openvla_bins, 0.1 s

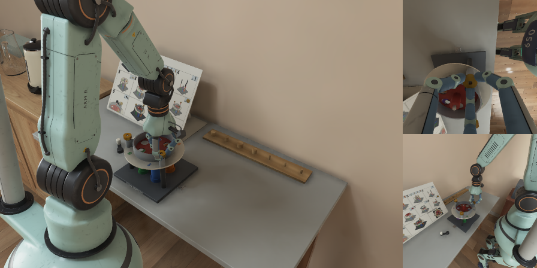R -122 57 1079, -1 80 60, -95 17 -25, 21, tips 0 -18 146, 17 8 146, -16 10 146. Base. Camera 847, 1 -80 -59

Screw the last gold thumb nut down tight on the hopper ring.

128 128 128 127 164 155 11 128 128 128 128 128 128 128 128 128 128 128 128
